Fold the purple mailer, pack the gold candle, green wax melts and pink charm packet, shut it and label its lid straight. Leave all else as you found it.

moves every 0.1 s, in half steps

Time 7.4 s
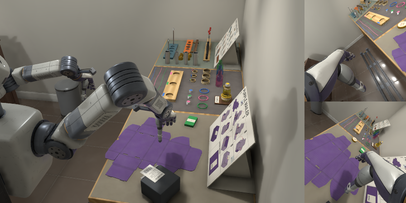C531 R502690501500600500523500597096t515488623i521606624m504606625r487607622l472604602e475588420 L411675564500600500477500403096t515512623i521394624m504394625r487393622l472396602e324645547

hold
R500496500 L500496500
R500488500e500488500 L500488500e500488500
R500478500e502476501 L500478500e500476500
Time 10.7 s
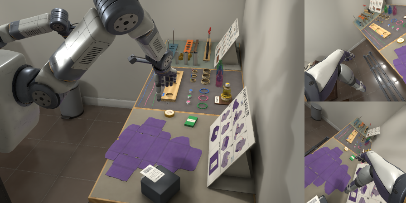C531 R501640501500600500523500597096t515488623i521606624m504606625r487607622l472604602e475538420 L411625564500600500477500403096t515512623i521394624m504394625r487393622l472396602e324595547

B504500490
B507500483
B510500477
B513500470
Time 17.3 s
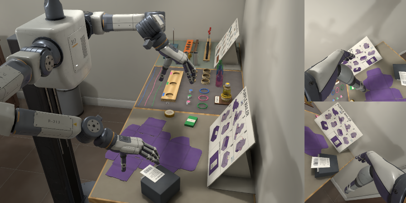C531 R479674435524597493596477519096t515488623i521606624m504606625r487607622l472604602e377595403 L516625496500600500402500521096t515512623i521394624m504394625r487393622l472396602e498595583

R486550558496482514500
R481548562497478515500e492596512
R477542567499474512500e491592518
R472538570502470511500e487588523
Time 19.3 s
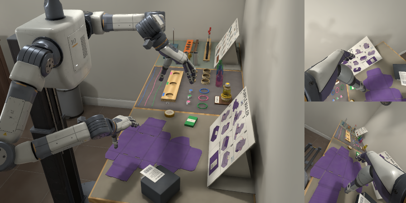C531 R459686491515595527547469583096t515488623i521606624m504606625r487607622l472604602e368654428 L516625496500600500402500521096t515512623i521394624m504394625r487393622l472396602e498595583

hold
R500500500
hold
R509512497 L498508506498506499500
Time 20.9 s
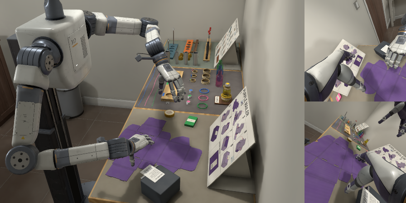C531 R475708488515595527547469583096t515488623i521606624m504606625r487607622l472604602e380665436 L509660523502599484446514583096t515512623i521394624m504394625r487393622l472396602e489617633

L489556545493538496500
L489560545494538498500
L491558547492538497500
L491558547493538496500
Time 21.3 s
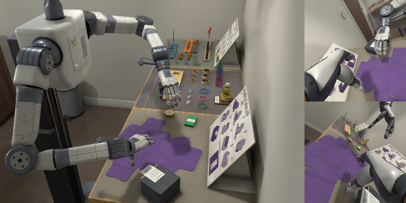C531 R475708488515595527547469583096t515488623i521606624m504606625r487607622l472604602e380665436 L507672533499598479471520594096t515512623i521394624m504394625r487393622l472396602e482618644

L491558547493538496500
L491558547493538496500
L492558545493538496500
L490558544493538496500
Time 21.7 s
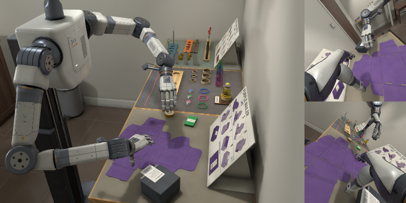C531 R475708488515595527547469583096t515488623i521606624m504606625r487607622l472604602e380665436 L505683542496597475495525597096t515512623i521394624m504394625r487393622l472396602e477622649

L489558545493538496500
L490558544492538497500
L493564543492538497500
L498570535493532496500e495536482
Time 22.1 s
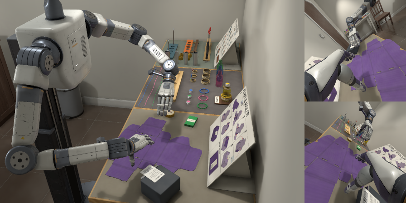C531 R475708488515595526547469583096t515488623i521606624m504606625r487607622l472604602e380665436 L503697552491595471524530592096t515512623i521394624m504394625r487393622l472396602e472632650

L513576521496522495500
L519566508499512497500
L512536501
hold
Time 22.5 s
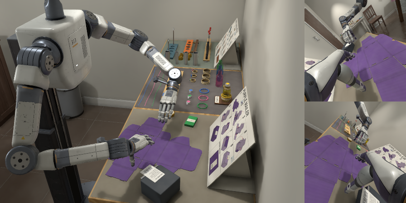C531 R475708487515595526547469583096t515488623i521606624m504606625r487607622l472604602e380665436 L505708554490595471532531590096t515512623i521394624m504394625r487393622l472396602e472638644

hold
hold
hold
hold
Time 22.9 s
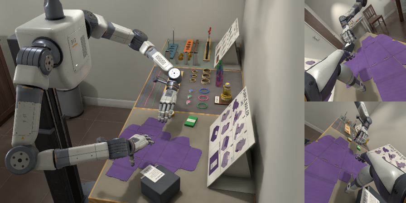C531 R475708488515595526547469583096t515488623i521606624m504606625r487607622l472604602e380665436 L505708554490595471532531590096t515512623i521394624m504394625r487393622l472396602e472638644

Le487520498
Le474540495
Le471546493
L500500500e473542489
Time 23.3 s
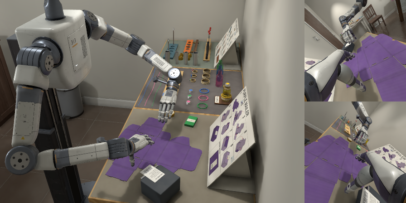C531 R475708488515595527547469583096t515488623i521606624m504606625r487607622l472604602e380665436 L505708554490595471532531590096t515512623i521394624m504394625r487393622l472396602e468644644

Le471542486
Le471544483
Le470546480
Le471544476
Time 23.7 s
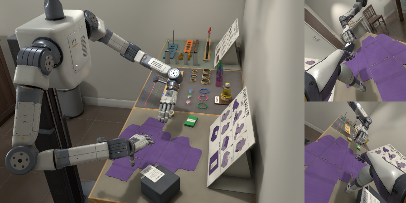C531 R475708488515595527547469583096t515488623i521606624m504606625r487607622l472604602e380665436 L505708554490595471532531590096t515512623i521394624m504394625r487393622l472396602e462654640

Le469544470
Le470544466
Le469544463
Le473540461
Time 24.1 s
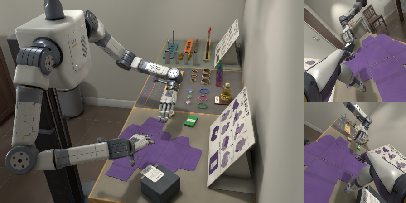C531 R475708488515595527547469583096t515488623i521606624m504606625r487607622l472604602e380665436 L505708554490595471532531590096t515512623i521394624m504394625r487393622l472396602e455663633

hold
hold
hold
R500536500 L500536500
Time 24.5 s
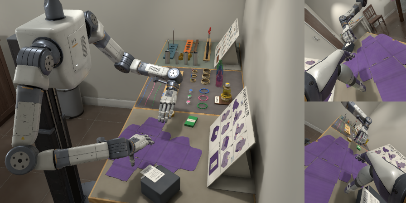C531 R475709487516595526547469583096t515488623i521606624m504606625r487607622l472604602e380665436 L506709554490595471532531590096t515512623i521394624m504394625r487393622l472396602e453666631

R500570500 L499570502
R499572502 L497572501
R499554502 L500554500
R498542499 L500542500
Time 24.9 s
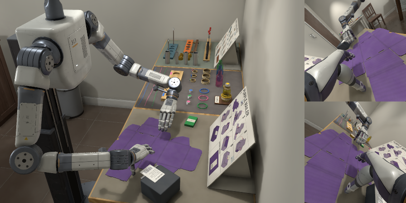C531 R475723488515595527547469583096t515488623i521606624m504606625r487607622l472604602e381668440 L505723554490595471532531590096t515512623i521394624m504394625r487393622l472396602e452668627

R497532501500498500500 L494532501500498500500
R494518506500492500500 L475518512500492500500
R489506509500486500500 L454506522500486500500
R484504513500482500500 L441502528500482500500
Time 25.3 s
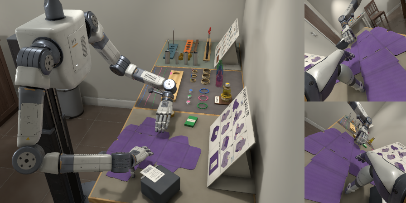C531 R474726489513595527541470586096t513487623i521606624m504606625r487607622l472604602e382669441 L499726557492595471526530592096t513512623i521394624m504394625r487393622l472396602e446669630

R483502515501482498500 L438502528500482500500t503500500
R484502513503482499500t503502501 L438502528499482502500
R485502512502482501500t504502501 L442502526499482502500t504501500
R491502511 L462502518
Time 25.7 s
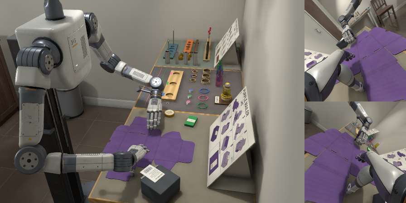C531 R471726491510595529529470591096t513486622i521606624m504606625r487607622l472604602e384669441 L487726562496595470514530594096t513512623i521394624m504394625r487393622l472396602e431669640

Rt505503501 Lt504501500
R499502502t505503501 Lt504501500
hold
R498500499t502513502i500495501m500494500r500494500l500496502 L500500500
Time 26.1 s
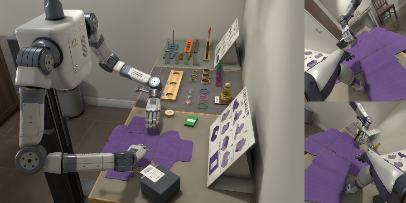C531 R471725492510595529529470591096t515487622i521606624m504606625r487607622l472604602e385669440 L487726563496595470514530594096t515512623i521394624m504394625r487393622l472396602e429669642

R500486500t501519502i500488501m500488500r500488500l500491505 L500486500
R499470502t500518502i500486501m500488500r500488500l500492504 L503468499
R483468525t499513500i500488500m500488500r500488500l500494503 L509456501t499500500
R459480554t499512500i500489500m500488500r500488500l501492503 L517458504498500499500
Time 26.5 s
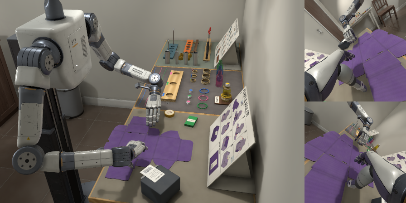C531 R469721493510595529529469591071t516506625i521591626m504593625r488593622l472596607e383668439 L488720563496595470514530594096t517513623i521394624m504394625r487393622l472396602e430668643

R446492574t499513500i500489500m500488500r500488500l501492503 L533468512497500498500t498499500
R441496581t500506500i500489500m500488500r500488500l500490502e456508526 L549480520498500496500
R441498581t500503500i500490500m500489500r500490500l500487500e457510529 L559492527498500496500
R442500579t500502500i500495500m500495500r500495500e458508530 L563502528496500495500
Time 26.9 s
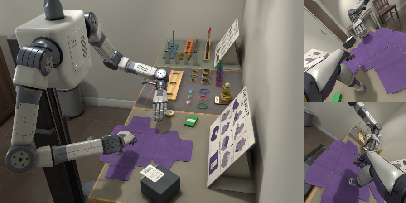C531 R457720510510595529530469590047t515516625i521577626m504578625r488578622l473583610e374669444 L497715566498595468514532594096t515512623i521394624m504394625r487393622l472396602e435666643

R441500578i500497500m500496500r500497500l500498499e460508531 L567506530497502493500
R440500580t500503500l500498500e460508536 L567506530497502493500
R441500578i500497500l500499500e459508540 L565504529497500493500
R442500577t501500500i500499500r500499500e458508544 L564504530497500493500
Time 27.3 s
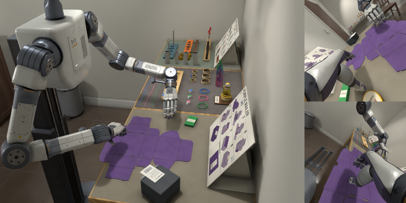C531 R443720529510595529530469590040t515519625i521574626m504574625r488575622l473577609e365671451 L513716573502594465517534593096t515512623i521394624m504394625r487393622l472396602e444665639

R449506569t500501500e464506543 L565506532497500493500
R455514557i500501500e470504538 L567506530497500493500
R474524528 L565506529497502493500
R489528505 L559506527499502494500
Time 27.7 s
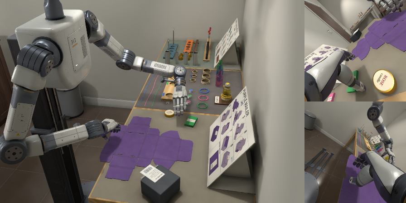C531 R436723539510595529530469590040t515519625i521574626m504574625r488575622l473577609e359672459 L527718580506592463519536591096t515512623i521394624m504394625r487393622l472396602e454663634

R499526494 L538504515499500497500
R500522493
R499520494
R497518493
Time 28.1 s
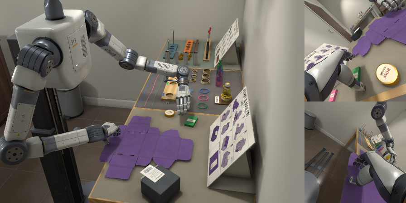C531 R436728538510595529530469590038t515521624i521574626m504574625r488575622l473577609e360672458 L530718581507592462519536591096t515512623i521394624m504394625r487393622l472396602e459661632

Rt500498500
hold
Rt500495501
hold
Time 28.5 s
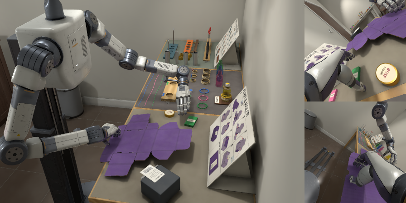C531 R435728537510595529530469590037t515522624i521574626m504574625r488575622l473577609e360671458 L530718581507592463519536591096t515512623i521394624m504394625r487393622l472396602e459661632

Rt500494501
Lt502499501i500499499
R501504498t500493500 Lt525484503i501494497m500494499r500498500
Rt500493500 Lt553453493i503477488m500480496r499489496l498497498
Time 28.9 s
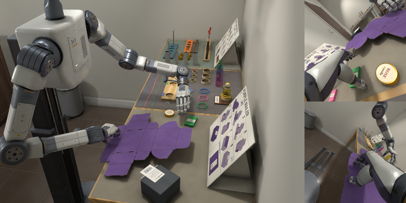C531 R435729537510595529530469590038t515521624i521574626m504574625r488575622l473577609e360671458 L530718581507592463519536591096t530505625i522391622m504390625r487392621l472396602e459661632

Rt500492500 Lt557424474i504470481m500466487r497475488l495493495
Lt528411456i504473480m500466484r496471483l491486488
Lt490425457m500477485l490485486
Lm500489491r498489491l493487488
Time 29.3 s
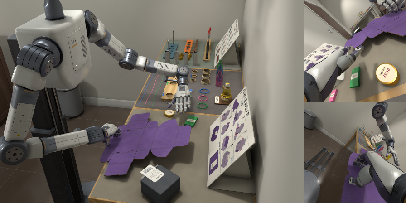C531 R435729537510595529530469590040t516519624i521574626m504574625r488575622l473577609e360671458 L530718581507592463519536591036t569407581i526360602m504353608r484362605l463384593e459661632

Rt499495501 Lt483482489i501496495m501493492r499494493l496494493
Lt492494497i501497496r499495494l498497496
L500512500r499496495l499499498
L498546496l499498497
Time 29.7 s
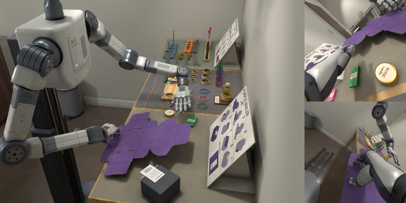C531 R435729537510595529530469590041t516518624i521574626m504574625r488575622l473577609e360671458 L530720581507592462519536591029t557397575i527357597m505347602r482356598l460379587e459661632

Rt498496501 L496576492i500499499m500499500
L493586486
L490574472
Rt498497500 L486548445
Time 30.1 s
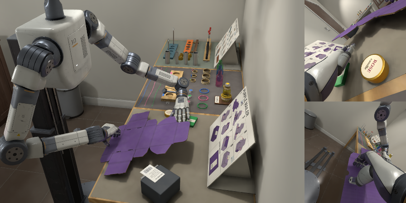C531 R435729537510595529530469590041t516518625i521574626m504574625r488575622l473577609e360671458 L528736576507592462519536591030t556396575i527356596m505346602r482355598l460378585e462663622

L483526424
L482514416
Rt498497499 L482508416
L482506416
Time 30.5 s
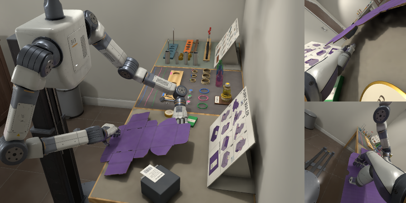C531 R435729537510595529530469590040t515519624i521574626m504574625r488575622l473577609e360671458 L524739559507593463519535592030t556396575i527356596m505346602r482355598l460378585e459667615

R503498499 L484504427
R503490499t498497500 L492502458
R507478497498500499500t498498500
R519464493495498497500t499500500
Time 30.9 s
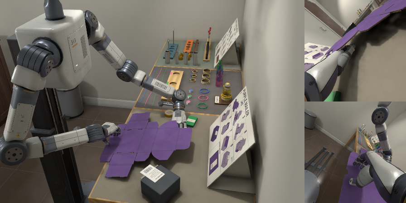C531 R436727537510595529530470591043t514516624i521574626m504574625r488575622l473577609e360671457 L522740551507593463519535592030t556396575i527356596m505346602r482355598l460378585e458669611

R530462487488500492500t501502500
R536480478480500487500t501503500e505506511
R535496473475500483500
R536502471470502480500
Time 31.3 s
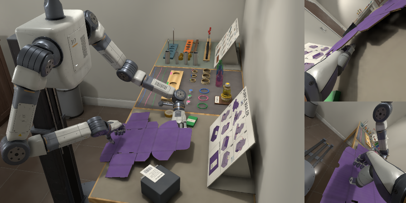C531 R443722532518597516527479594041t514519624i521574626m504574625r488575622l473577609e362672459 L522740551507592463519536591030t556396575i527356596m505346602r482355598l460378585e458669611

R536504471470502480500
R533512476473502482500
R528518480477500484500
R515524488488500489500
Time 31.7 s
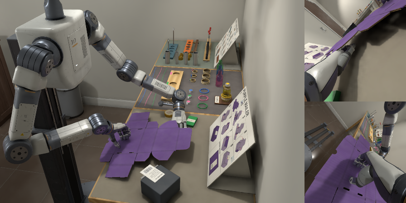C531 R451725525531595496526496596040t514519624i521574626m504574625r488575622l473577609e363674462 L522740551507592463519536591030t556396575i527356596m505346602r482355598l460378585e458669611

R505528496494500494500
R500530500498500496500
R500528500499500497500
R498520499
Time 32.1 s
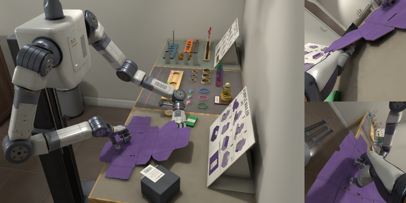C531 R451728526535594495527496596040t513518624i520573625m504574625r488575622l473577609e362674462 L522740551507592463519536591030t556396575i527356596m505346602r482355598l460378585e458669611

Rt502501501
R499518497t503502501
Ri502502500
hold
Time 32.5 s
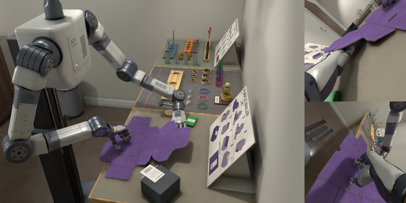C531 R451728526535594494527496596040t513518624i520574625m504574625r488575622l473577609e362674463 L522740551507592462519536591030t556396575i527356596m505346602r482355598l460378585e458669611

hold
Rt504502501 L504482498500502493500
Rt504502500i501502501 L505456496498504484500
L496442495498506482500
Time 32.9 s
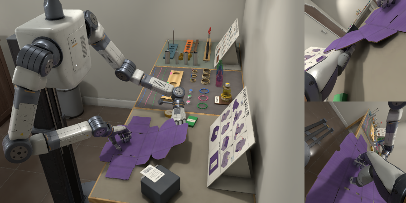C531 R451728526535594494527497596040t514519625i521574625m504574625r488575622l473577609e362674463 L523734551513591461524535591030t556396575i527356597m505346602r482355598l460378585e455670614

Rt504502500 L484440492495508482500e468506544
L472444488495510482500
Rt505503500 L465452484496510485500
L454464482495510489500t500500499
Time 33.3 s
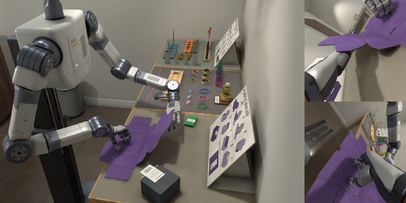C531 R452728526535594494527496596041t514518624i521574625m504574625r488575622l473577609e362674463 L517722548521588457534534587030t555397575i527356597m505346602r482355598l460378585e448671623

Rt505504500i501503501 L446478483496508492500
L437492490497506493500t501500498
L437502497498504496500t501499498
L438514502t501499499
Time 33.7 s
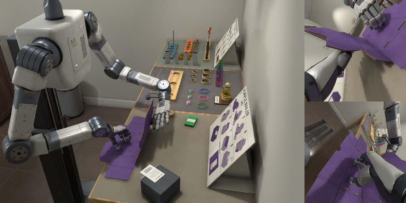C531 R452728525535593494526496596040t514519624i521574625m504574625r488575622l473577609e362674462 L504720546523586454539535585029t552395574i527356597m505346602r482355598l460378585e439673628

Rt506504500 L441522506
L445532511t504501499
L449538512t505501500
L466530508
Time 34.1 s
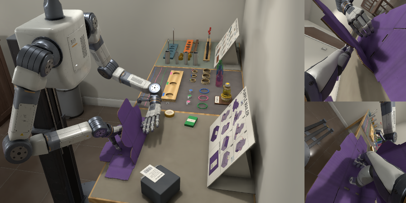C531 R452728525535593494526496596040t514519624i521574626m504574625r488575622l473577609e362674462 L492727548523586454539535585028t551394573i527356597m505346602r482355598l460378585e429674631

Lt508503501
L517492497t505503501
Rt507504500 L540474493t506503501
L555466489t504502501
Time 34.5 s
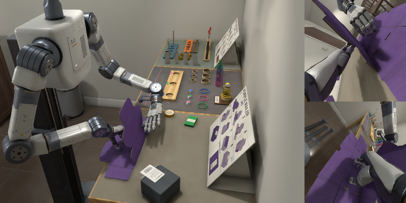C531 R452728525535593494526496596040t514519624i521574626m504574625r488575622l473577609e362674462 L497724547523586454539535585030t556396575i527356597m505346602r482355598l460378585e430674631

L560470489t505502500
Ri501503500 L564482494502500501500
Rt507505500 L568494502501496503500t502501499
R498510499 L570502506502494504500t500500499
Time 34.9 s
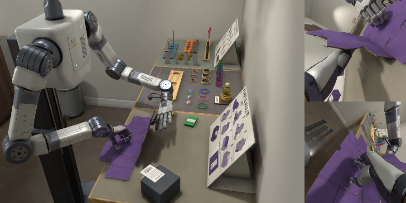C531 R452728525535593494526496596040t515520624i521575625m504574625r488575622l473577609e362674462 L510721547523586455537535586031t559398574i527356597m505346602r482355598l460378585e441673626

R498500499 L568508509502494504500t498499499
R498488499 L548508508t497498500
R498476496502502501500t505502499i500499500 L521502504
R498474477505512503500t498498500i499498500e485492497 L502500501500498500500
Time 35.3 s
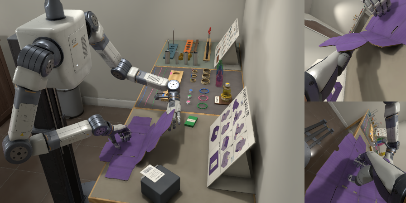C531 R452726525534594494527496596037t521523624i522577626m504574625r488575622l473577609e362674462 L519722548522587456535535587030t557397574i527356597m505346602r482355598l460378585e448672622

R500486452508524510500t495496500e477488494
R502496436508530513500t494496500e475486491 Lt499500500
R504498433508532513500i500499500e478486490
R504500433509532516500e479488491
